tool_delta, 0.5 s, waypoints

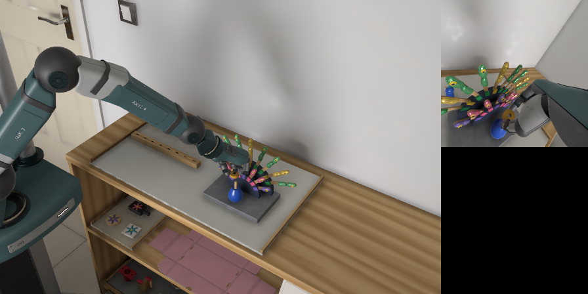R 41 941 1078, 2 97 25, 100 -1 -6, 12, tips 16 26 125, 16 62 125, 7 44 71. Base. Camera 1075, 0 62 79, 100 0 0

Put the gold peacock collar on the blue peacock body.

R496505515500500500488t501504499i500497499m500500500 B500500500
